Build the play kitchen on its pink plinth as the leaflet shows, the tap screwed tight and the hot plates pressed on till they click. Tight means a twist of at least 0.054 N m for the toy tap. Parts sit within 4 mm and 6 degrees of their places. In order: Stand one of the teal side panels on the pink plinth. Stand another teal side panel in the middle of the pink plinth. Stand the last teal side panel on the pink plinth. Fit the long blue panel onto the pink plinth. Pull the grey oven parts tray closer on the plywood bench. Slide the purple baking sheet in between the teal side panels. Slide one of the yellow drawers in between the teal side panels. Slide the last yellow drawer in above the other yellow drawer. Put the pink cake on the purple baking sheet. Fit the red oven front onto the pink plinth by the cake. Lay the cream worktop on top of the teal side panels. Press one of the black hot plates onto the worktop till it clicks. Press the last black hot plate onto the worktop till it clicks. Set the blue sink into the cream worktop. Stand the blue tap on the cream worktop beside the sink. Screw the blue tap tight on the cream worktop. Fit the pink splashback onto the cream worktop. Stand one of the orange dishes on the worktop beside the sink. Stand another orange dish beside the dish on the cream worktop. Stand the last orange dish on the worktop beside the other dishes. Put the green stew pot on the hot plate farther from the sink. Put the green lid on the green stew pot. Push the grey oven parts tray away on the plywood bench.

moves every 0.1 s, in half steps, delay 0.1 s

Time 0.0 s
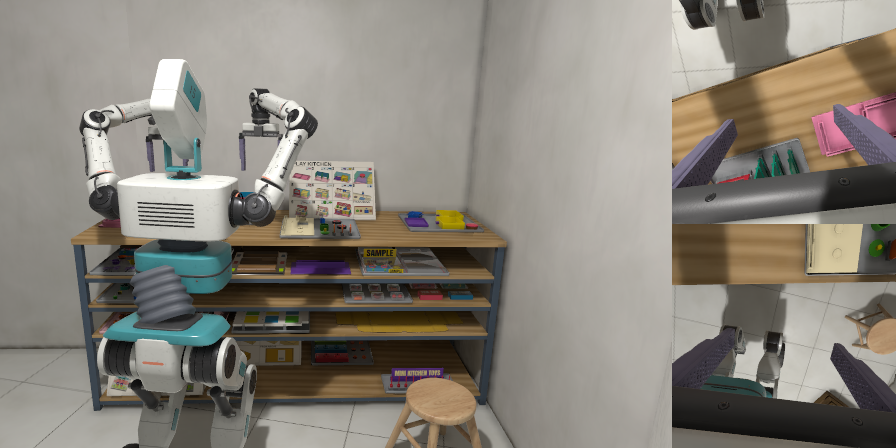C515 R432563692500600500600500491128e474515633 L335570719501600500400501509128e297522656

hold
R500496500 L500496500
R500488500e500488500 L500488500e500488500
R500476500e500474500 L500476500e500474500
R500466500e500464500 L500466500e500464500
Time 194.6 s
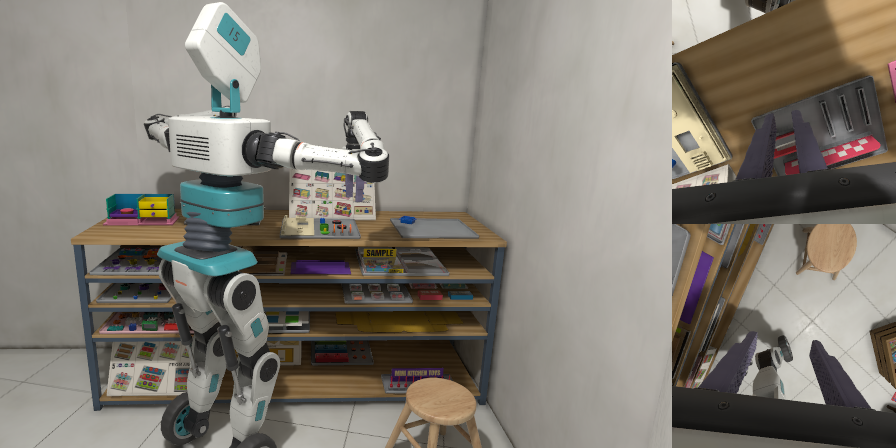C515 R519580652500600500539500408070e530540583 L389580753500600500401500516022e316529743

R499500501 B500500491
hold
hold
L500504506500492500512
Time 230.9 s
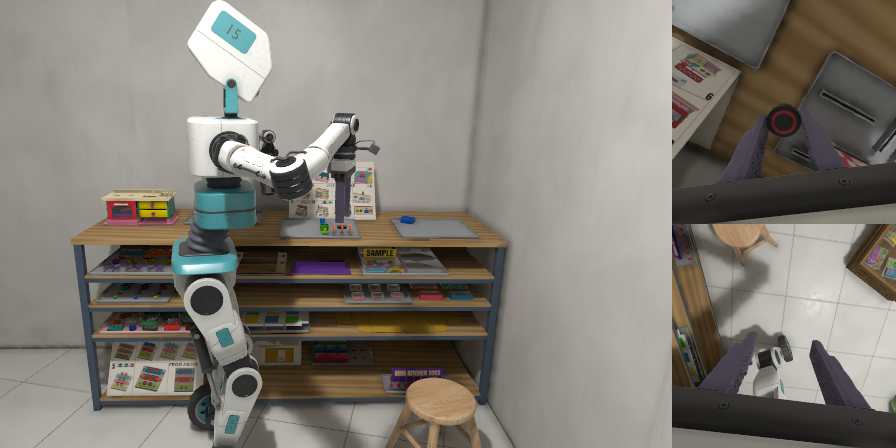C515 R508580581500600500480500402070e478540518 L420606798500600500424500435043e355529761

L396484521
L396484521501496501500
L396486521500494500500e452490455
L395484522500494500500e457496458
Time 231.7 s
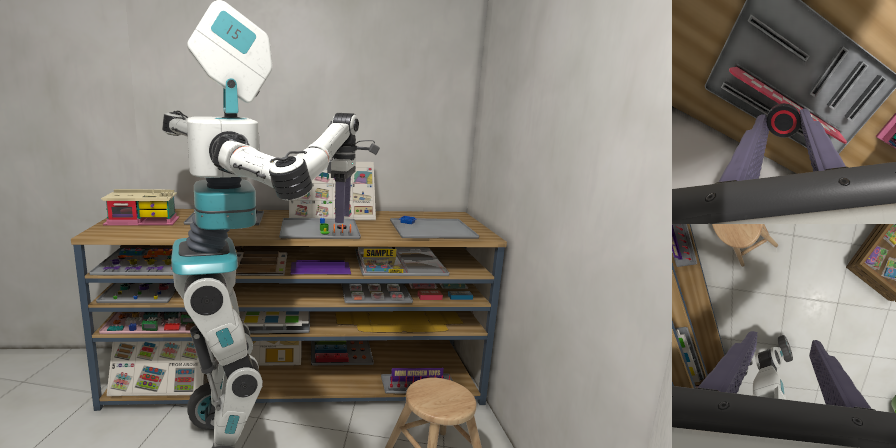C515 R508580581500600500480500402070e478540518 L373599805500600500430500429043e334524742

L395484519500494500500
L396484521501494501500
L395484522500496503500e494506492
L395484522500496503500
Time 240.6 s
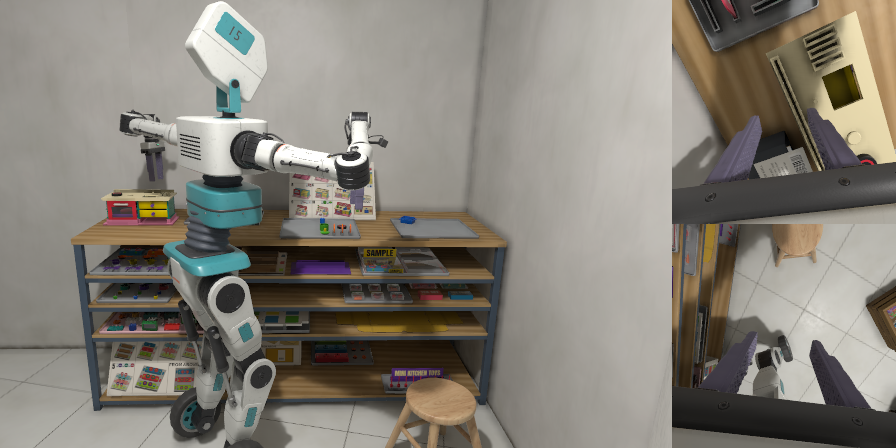C515 R520580624500600500517500401070e514540554 L296592793505600499485500401062e302524719

L601486542500492497500
L602488540501492496500
L603488536501492496500
L604486532500490497500
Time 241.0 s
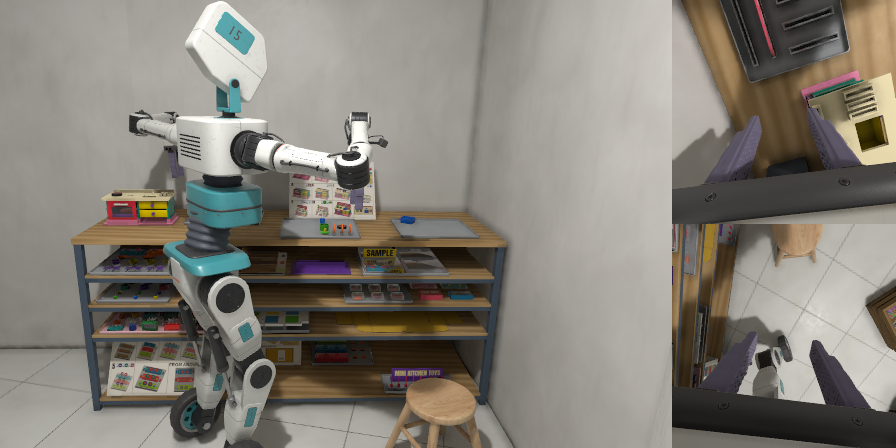C515 R520580624500600500517500401070e514540554 L318589803507600500492500400062e307524729

L606486527498490496500
L606488524500492494500
L607488520501492496500
L608488519501492496500
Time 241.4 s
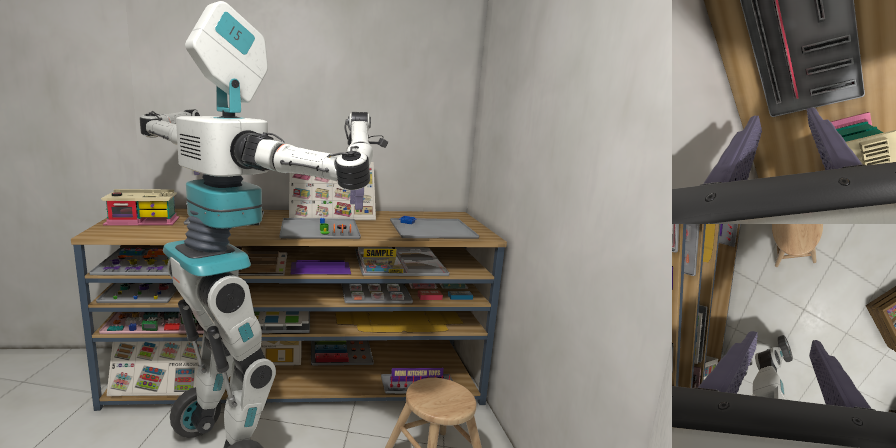C515 R520580624500600500517500401070e514540554 L341586810510599500499500400062e314526739

L608486516500490497500
L608486513500490497500
L608488510501492496500
L611488505501492496500
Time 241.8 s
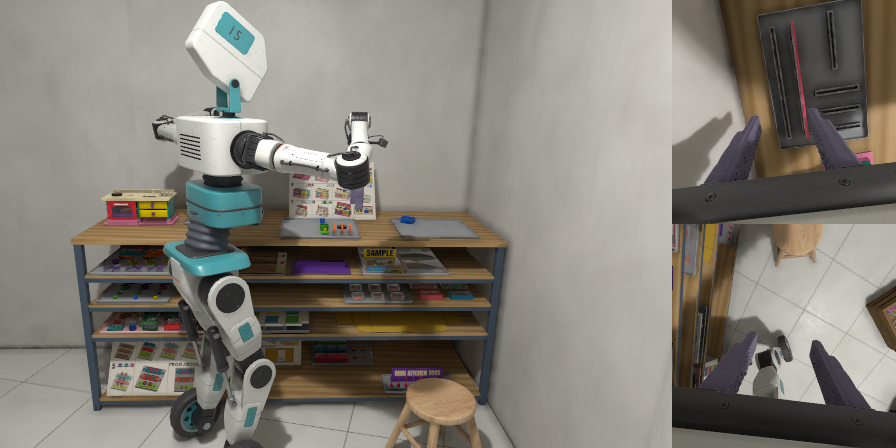C515 R520580624500600500517500401070e514540554 L365583814512599500506500400062e324531749

L610486499501492496500
L609486497501492496500
L609486495500490497500e562510530
L609488492500490497500
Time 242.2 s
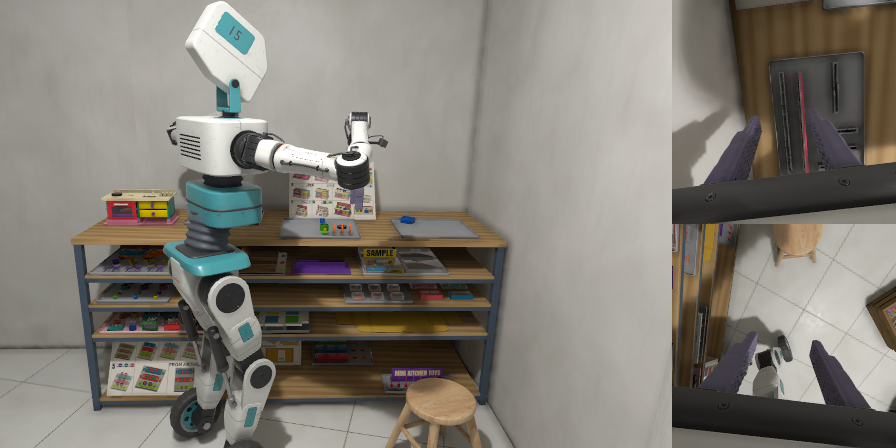C515 R520580624500600500517500401070e514540554 L390580815515599502513500401062e337536757

L609488489501492496500
L608488486501492496500
L608486483501490496500
L605486478501490496500
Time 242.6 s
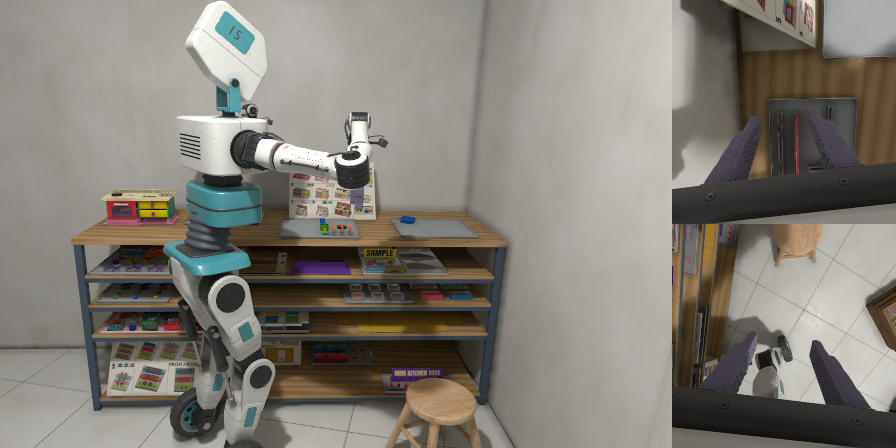C515 R520580624500600500517500401070e514540554 L414577814517599503520500402062e352537763

L605486475503492497500
L605488472503492497500
L604492471501490496500
L598514468501490496500
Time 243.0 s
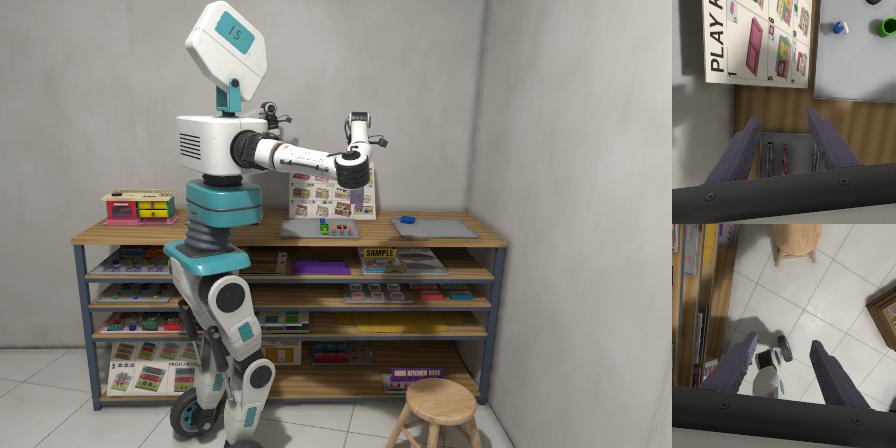C515 R520580624500600500517500401070e514540554 L438574809518598505527500404062e369537766

L591538464501492496500
L583556457501492496500
L580558455501492496500
L580558452501492496500
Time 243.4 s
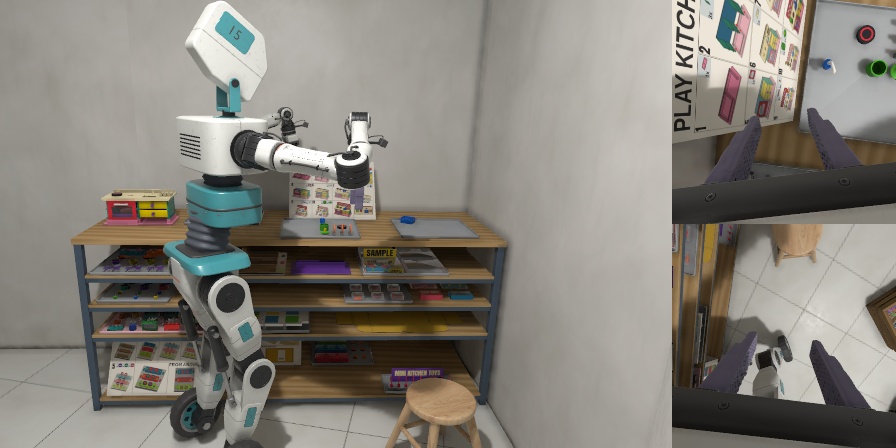C515 R520580624500600500517500401070e514540554 L458581801520598507534500406062e381540765

L578558452501492496500
L578558452501492496500
L576560451500492497500
L574560446500492497500
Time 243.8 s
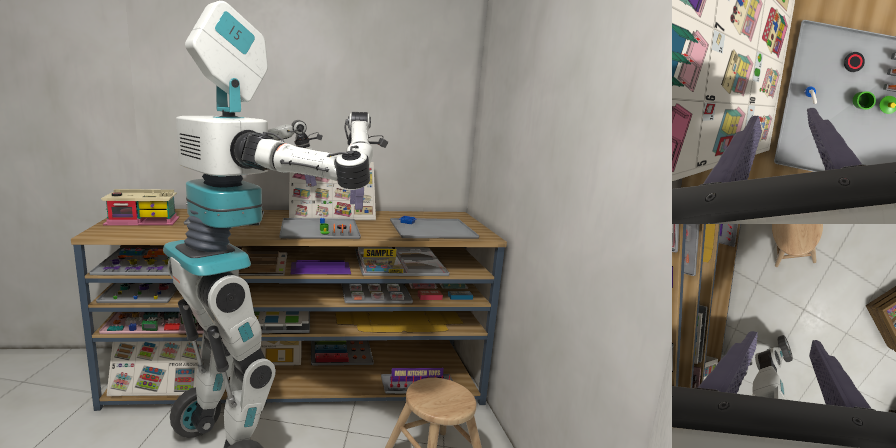C515 R520580624500600500517500401070e514540554 L476594791522597510540500408062e392546762

L572560444503492497500
L566560441504492496500
L563562438501490496500
L561562437501490496500
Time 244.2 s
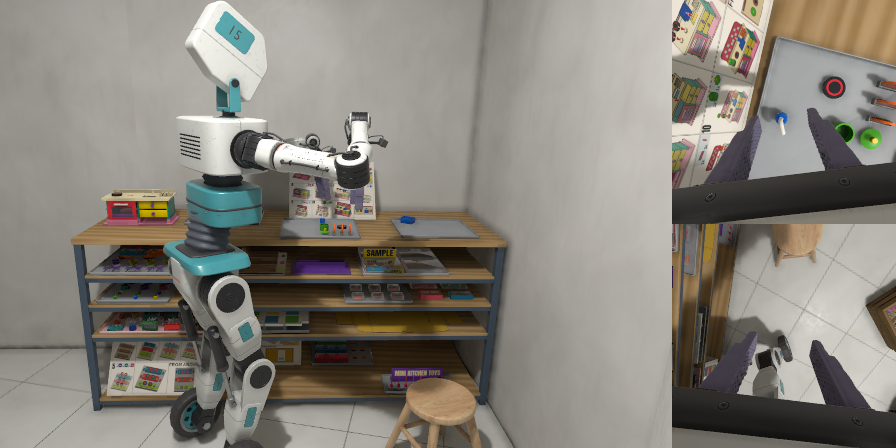C515 R520580624500600500517500401070e514540554 L492608779523597512546500411062e404552757

L560562436501492496500
L554556439501492496500
L548550446503492497500
L537536460
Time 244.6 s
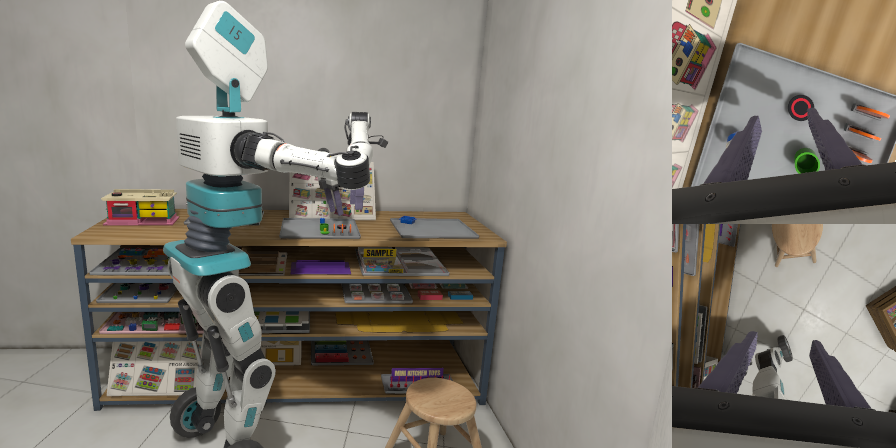C515 R520580624500600500517500401070e514540554 L506621765524596514552500415062e415558748

L522522477501498499500
L510510490
hold
L500500500
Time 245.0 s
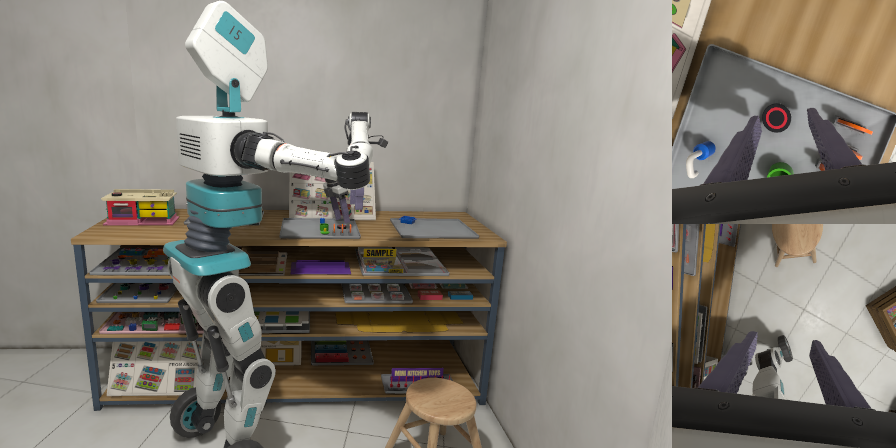C515 R520580624500600500517500401070e514540554 L512627759524596516554500416062e420560743

hold
L499500501
L499506507
L500514511
L501524514500502500500
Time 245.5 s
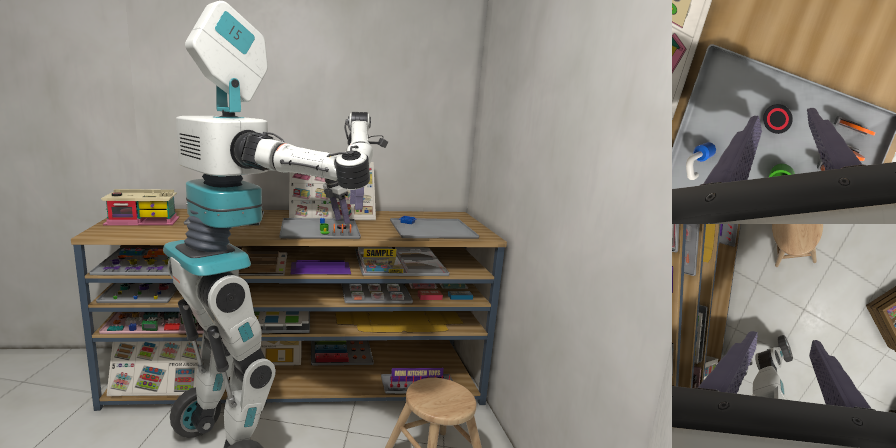C515 R520580624500600500517500401070e514540554 L511628760524596516554500416062e420560743

L499530516
L500528511
L502520504
L500510500
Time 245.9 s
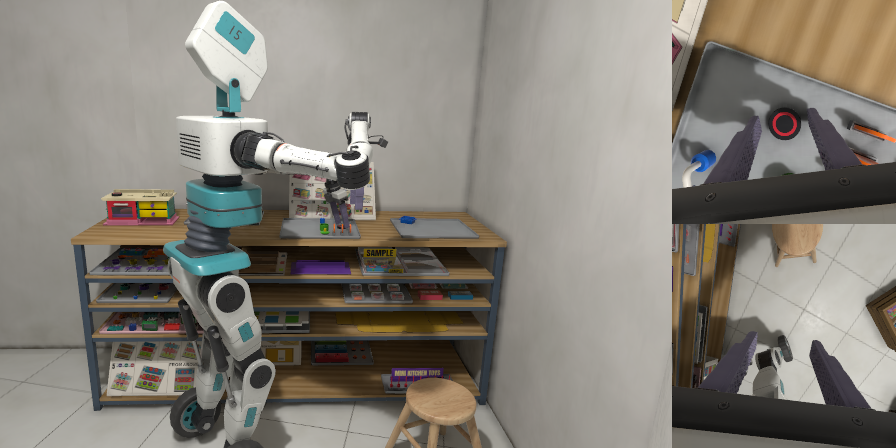C515 R520580624500600500517500401070e514540554 L512634763525596516554500416062e421562742

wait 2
L500500500500500500460
L500500500500500500460
L500500500500500500460
hold
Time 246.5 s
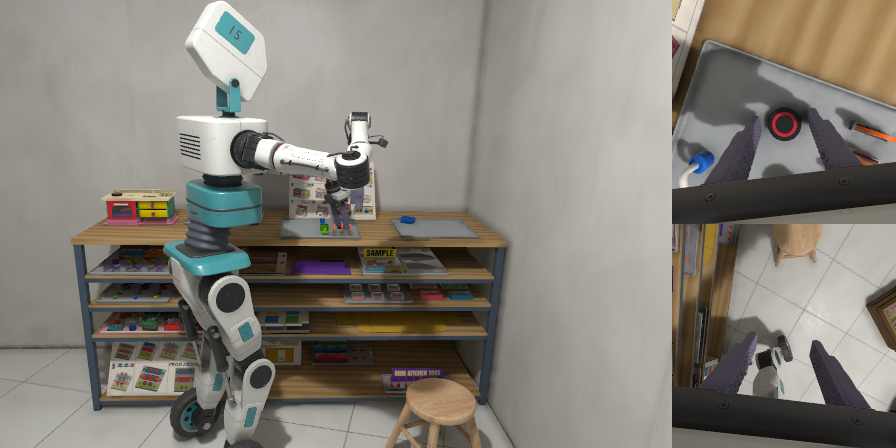C515 R520580624500600500517500401070e514540554 L511635763525596516554500416062e421563742

L500500500500500500460
L500500500500500500490
L500500500499500499490
L500500500499500499490
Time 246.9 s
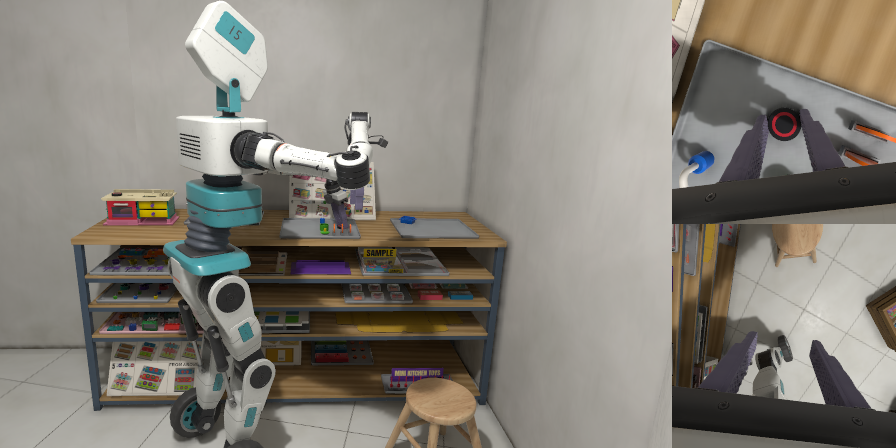C515 R520580624500600500517500401070e514540554 L511635763525596516553500416042e421563742

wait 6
L501500499
hold
hold
hold
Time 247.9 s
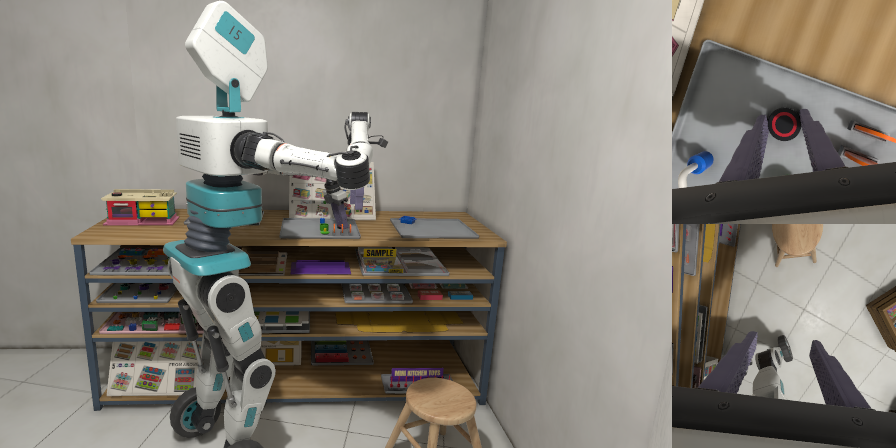C515 R520580624500600500517500401070e514540554 L512635763525596515554500416042e421563742

L500488500
L497474503
L485456519
L469444537
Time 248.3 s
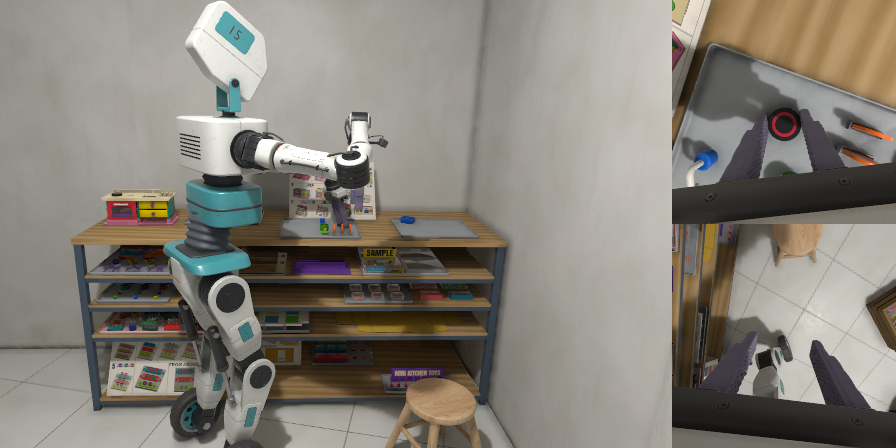C515 R520580624500600500517500401070e514540554 L511631763525596515553500415042e420562743

L454438553499502501500
L446440559
L444438563
L443438564
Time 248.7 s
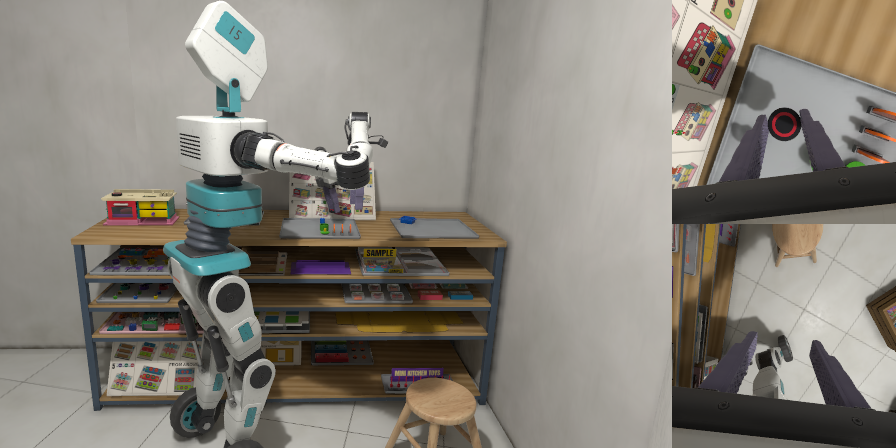C515 R520580624500600500517500401070e514540554 L500617775525596515553500415042e411557752

L440440562
L438438560500502500500
L436438558
L433440552
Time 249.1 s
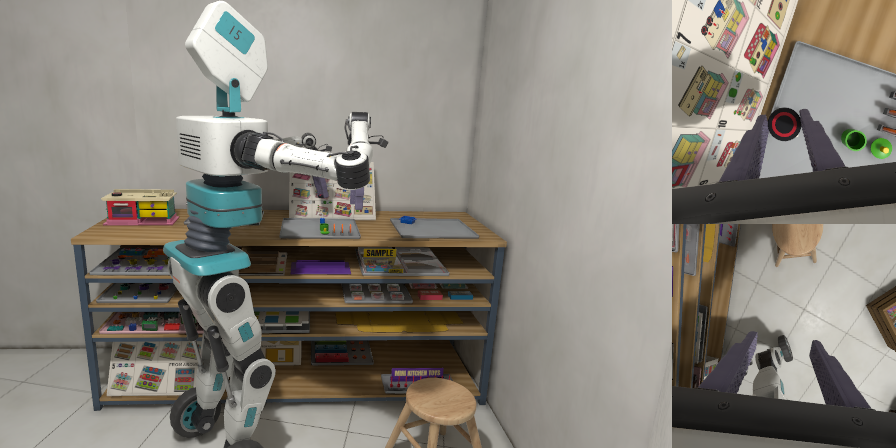C515 R520580624500600500517500401070e514540554 L486603788526595515552500415042e399551759

L430442549
L428442548500502503500
L425442548
L424442547
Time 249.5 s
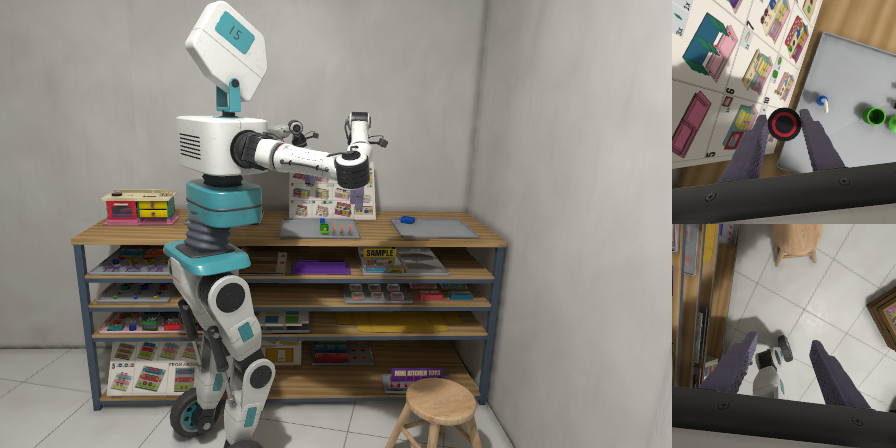C515 R520580624500600500517500401070e514540554 L470590799525596515551500414042e387546764

L425442545
L425442545
L421450541
L414466537500502500500
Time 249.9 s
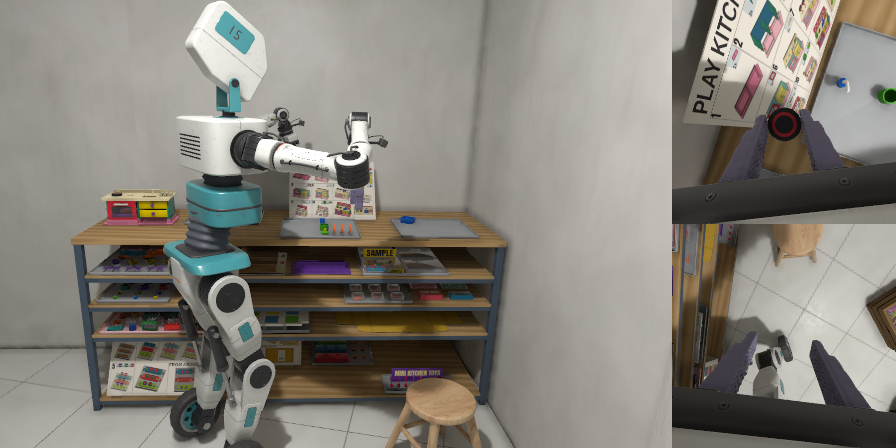C515 R520580624500600500517500401070e514540554 L453577808525596515551500414042e376540765

L406486533
L399506529
L399514526
L400514525499502501500
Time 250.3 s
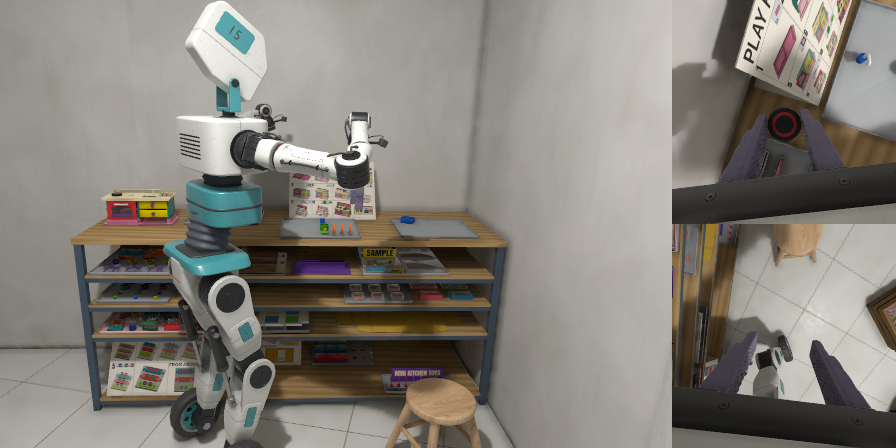C515 R520580624500600500517500401070e514540554 L432575815526595515550500413042e360538764

L397514522
L396514518
L396512512
L396512509
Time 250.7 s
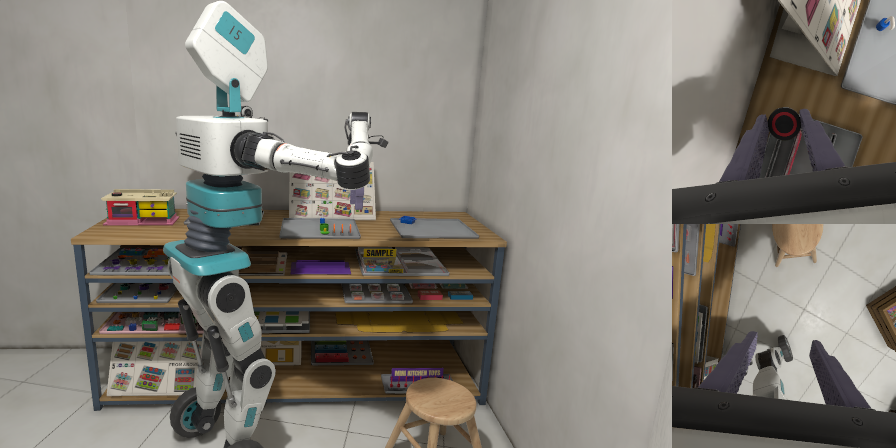C515 R520580624500600500517500401070e514540554 L409578819526596515549500413042e343537760

L396514507499502501500
L395514504
L395514501
L395512498500502500500e442474454
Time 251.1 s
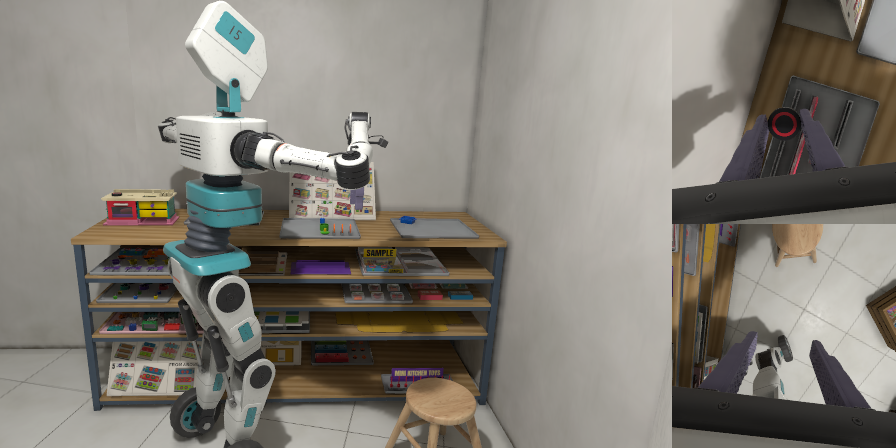C515 R520580624500600500517500401070e514540554 L385581819525596514549500413042e327532751

L395514492e447478454
L396514488
L398512484
L397512481
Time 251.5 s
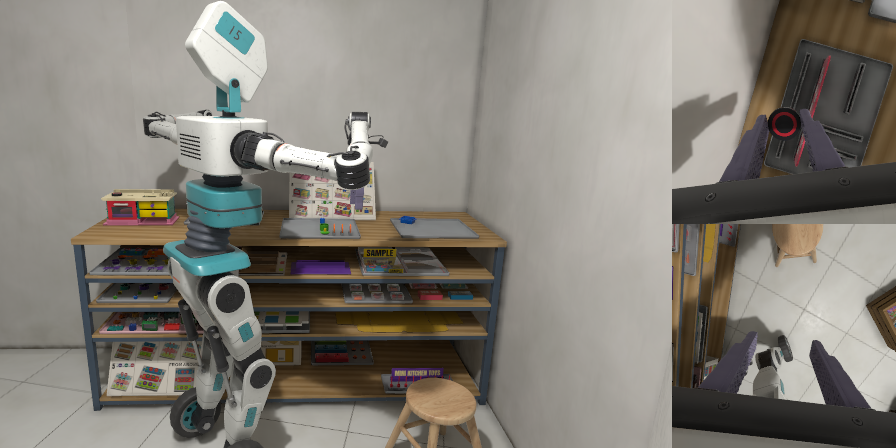C515 R520580624500600500517500401070e514540554 L362584817526596514548500412042e316527740

L397514478500502500500
L397514475
L398512471
L400512467499502501500e474496457
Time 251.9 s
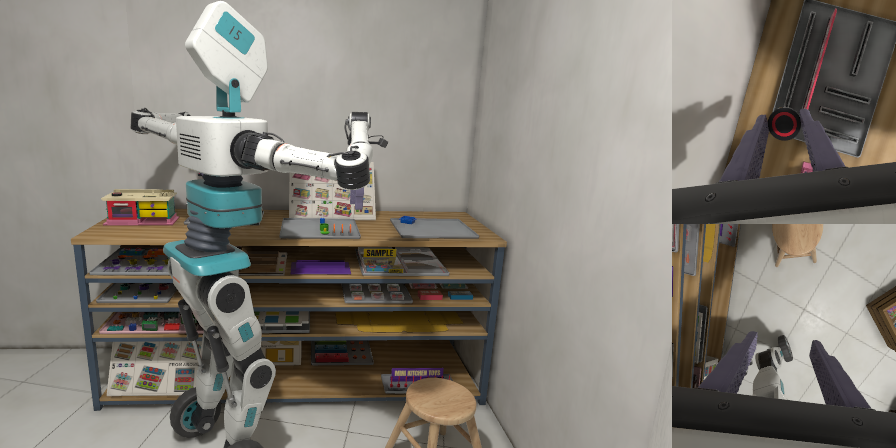C515 R520580624500600500517500401070e514540554 L339587811526595514547500412042e308522729

L402514464e476504456
L404514460
L405514455
L406514454
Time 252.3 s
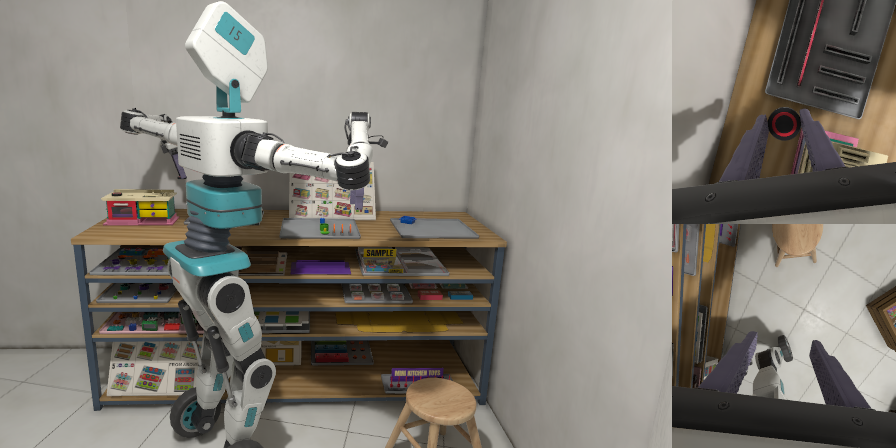C515 R520580624500600500517500401070e514540554 L318590802526596514546500411042e302522719

L408514450499502501500
L410514447e484512458
L413514441
L417514436500502500500
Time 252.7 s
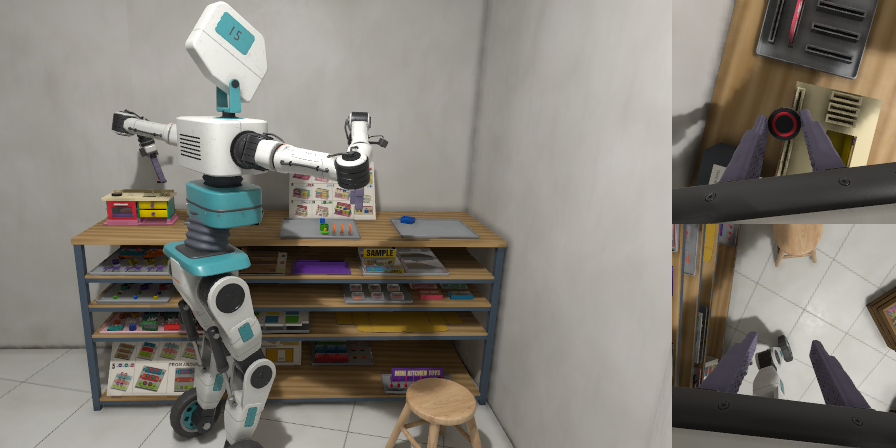C515 R520580624500600500517500401070e514540554 L298593790526596513545500411042e299523709

L420514434
L423514433
L428514436
L437514444
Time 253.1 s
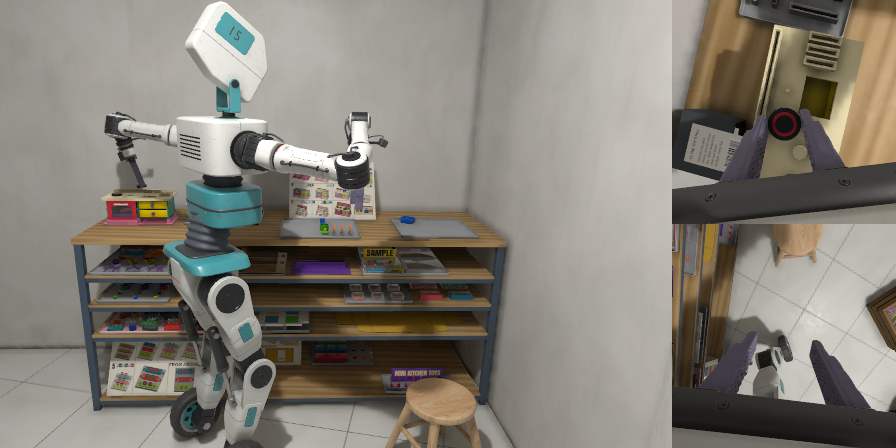C515 R520580624500600500517500401070e514540554 L281596775526596513545500411042e296525699

L459518465499502501500
L481520482
L494514495
hold
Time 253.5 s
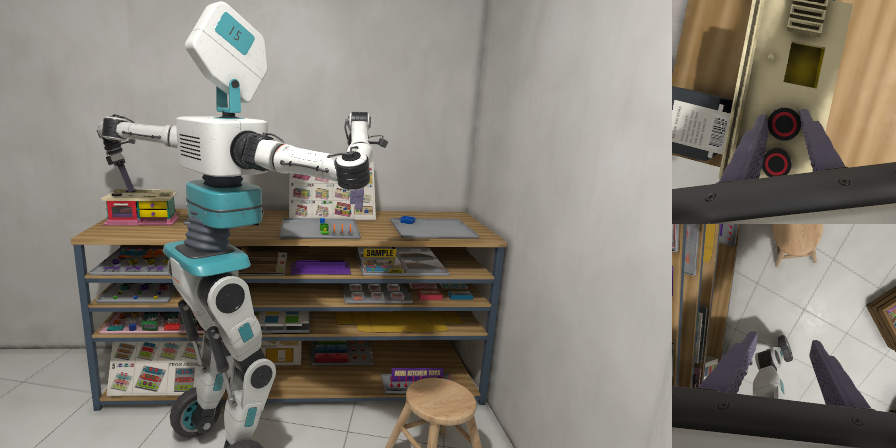C515 R520580624500600500517500401070e514540554 L273600768526596513544500410042e295527696

hold
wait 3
L499498501
hold
hold
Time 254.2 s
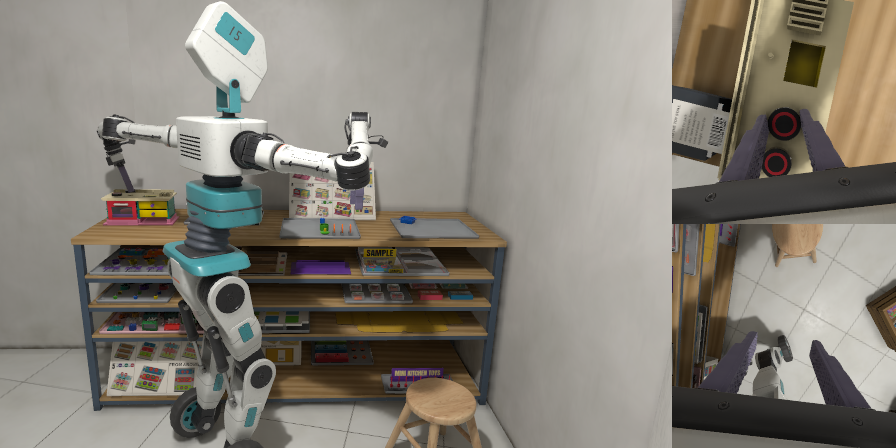C515 R520580624500600500517500401070e514540554 L273600768526596513544500410042e296527696

hold
L500502500499500501500
L500504500497500506500
L500504500496500507500
L500504500497500506500
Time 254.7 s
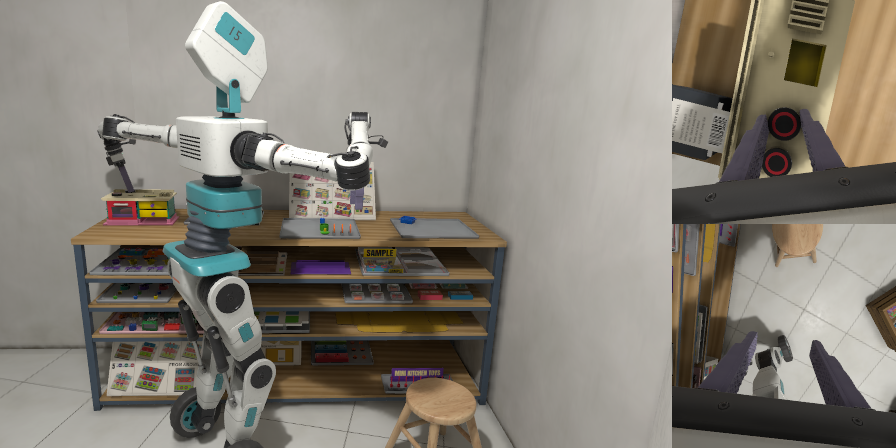C515 R520580624500600500517500401070e514540554 L273600768524596512544500410042e296527696

L500508500
L500510500
L500512500
L500514500
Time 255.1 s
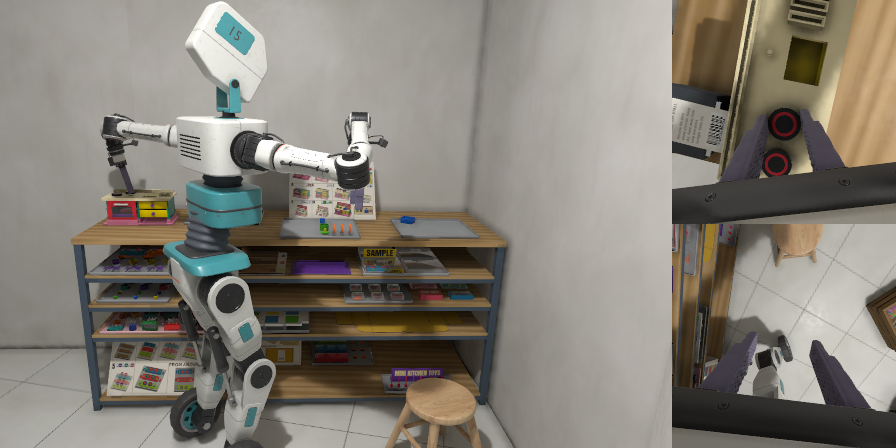C515 R520580624500600500517500401070e514540554 L273602768522597510544500410042e296527696

L500514500
L500512500
L500512500
L500514500499500501500
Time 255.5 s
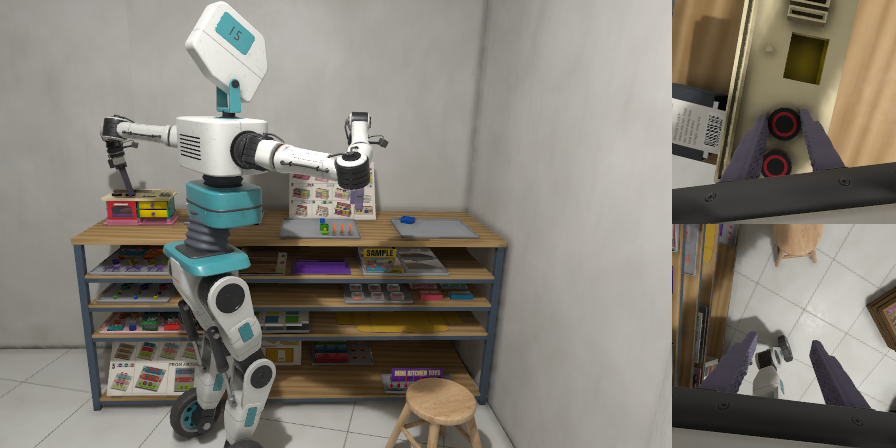C515 R520580624500600500517500401070e514540554 L273604768522597511544500410042e296528696

hold
hold
L501508501
L501502501
L501498501
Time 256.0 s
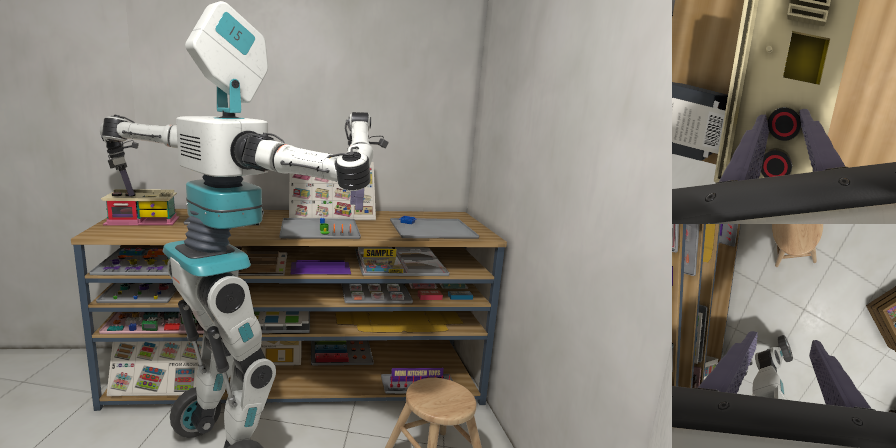C515 R520580624500600500517500401070e514540554 L273604768521597511544501410042e296528696

L501494501
hold
L500494500
hold
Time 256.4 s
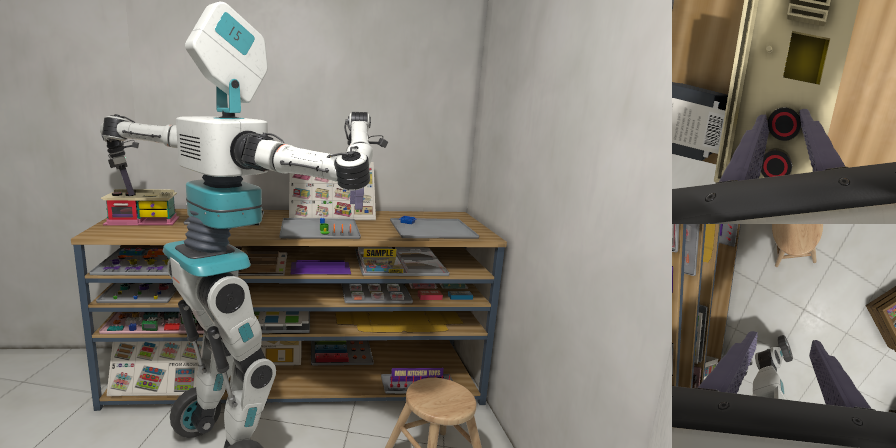C515 R520580624500600500517500401070e514540554 L273604768521597510544500410042e296527697

hold
hold
L500504500
L501508499501500499516
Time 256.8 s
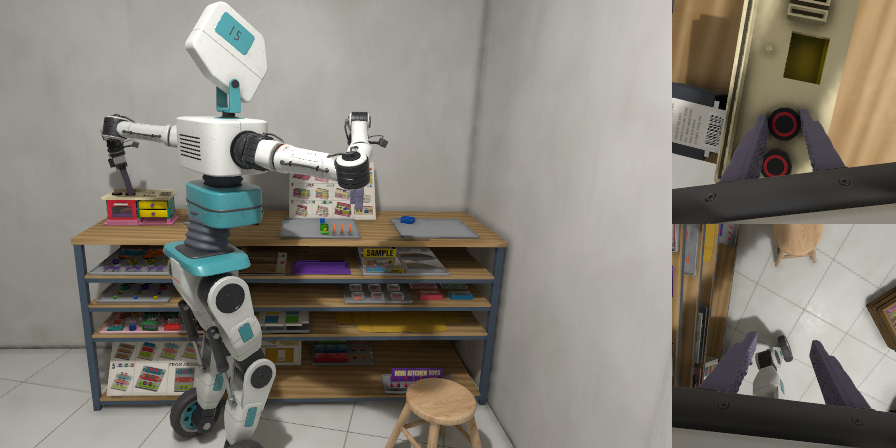C515 R520580624500600500517500401070e514540554 L273604768521597510544500410042e296527696

hold
hold
hold
hold
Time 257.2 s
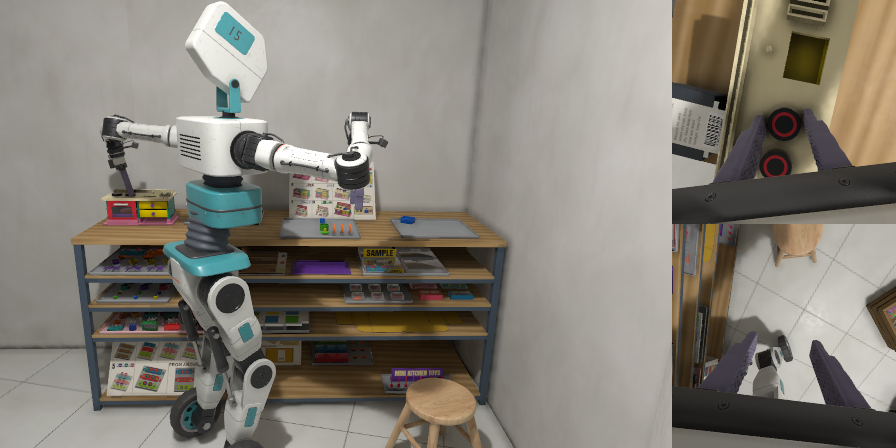C515 R520580624500600500517500401070e514540554 L273604768521597511544501410058e295527696

hold
L500498500
L500490500e499502501
L503478503500500500508e500494500
L519468506499500501500e501484496
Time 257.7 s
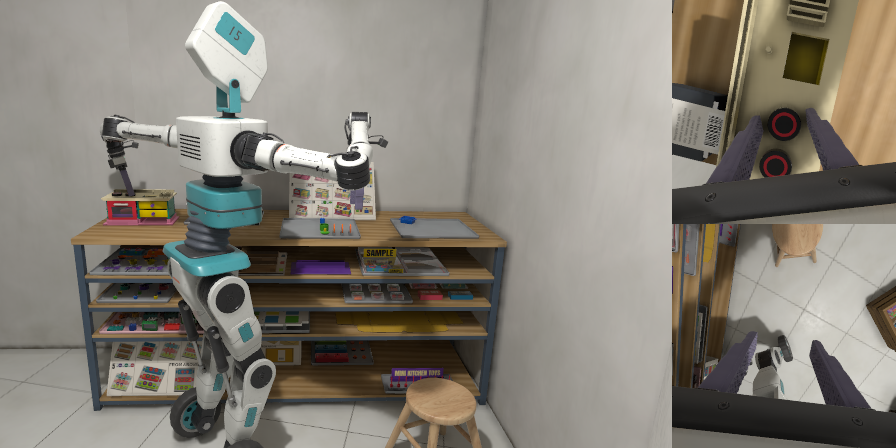C515 R520580624500600500517500401070e514540554 L273604768521597510544500410058e295528696

L540466513497502503500
L566478520499504504500
L586492525499506504500
L596498523499506504500
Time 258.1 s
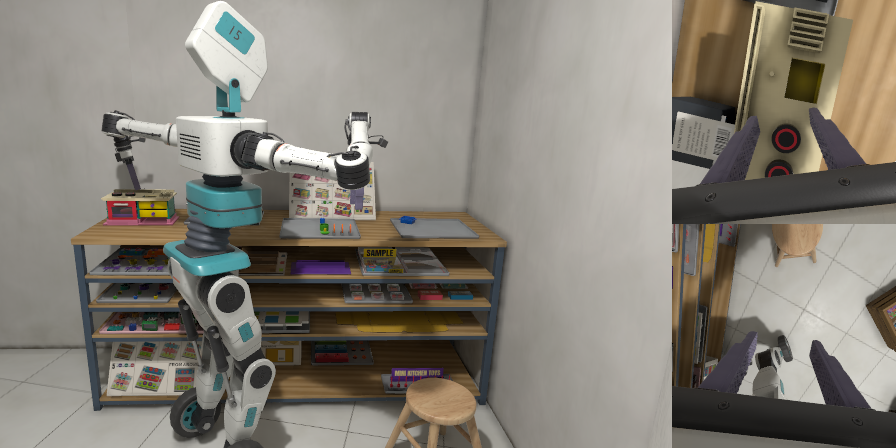C515 R520580624500600500517500401070e514540554 L282597771519598509542500409066e296523695

L598500518497506503500
L598502509497506503500
L599502505499506504500e504486507
L599500496499506504500e505488510
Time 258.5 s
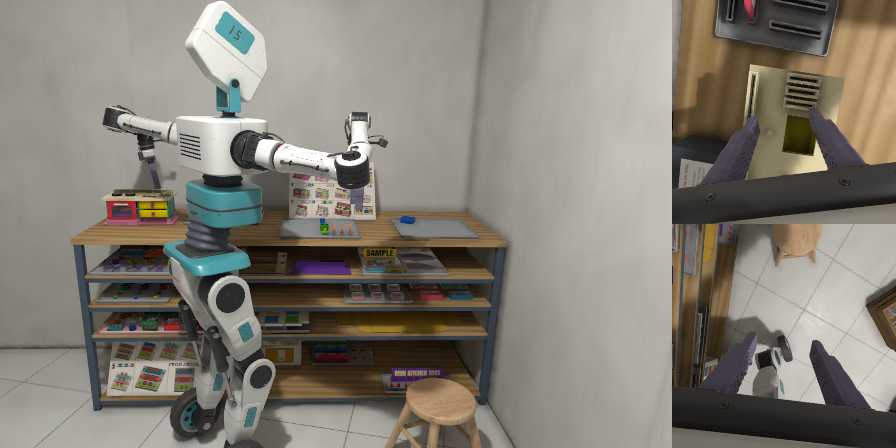C515 R520580624500600500517500401070e514540554 L303597775516598506538500408066e297518697

L596500491499506504500e506486514
L589500487497506503500e505486513
L574500485499504501500e505490513
L552500488499502501500
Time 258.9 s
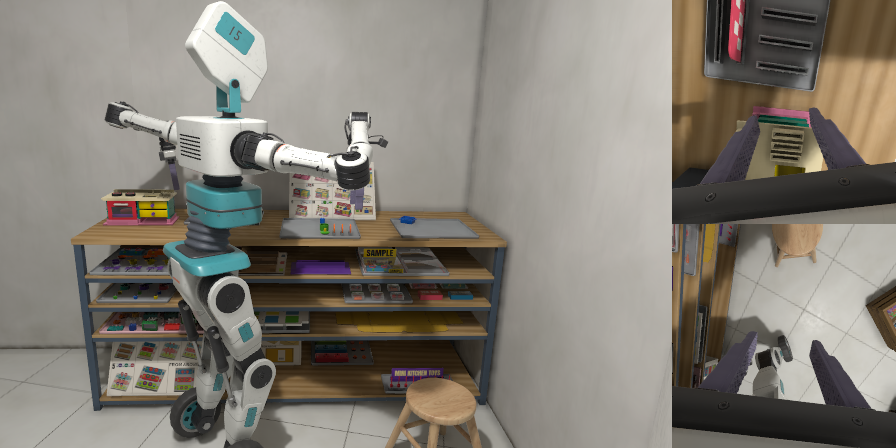C515 R520580624500600500517500401070e514540554 L324597774512599504534500406066e298515700

L531500490499502501500
L515500495
hold
hold
